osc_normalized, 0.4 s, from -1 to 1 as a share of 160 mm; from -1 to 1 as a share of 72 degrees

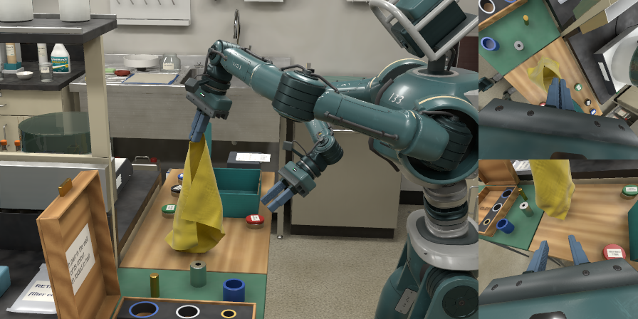R 405 -40 126, 72 33 -61, 42 -91 0, 40. L 582 38 325, 35 0 -94, 67 -70 25, 2. Base. Camera 339 1445 760, 9 -94 -33, -100 -10 1

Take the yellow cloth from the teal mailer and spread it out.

[0.000, 0.000, 0.000, 0.000, 0.000, 0.000, 0.28, -0.250, -0.003, -0.165, -0.011, 0.078, 0.046, 1.00, 0.000, 0.000, 0.000]
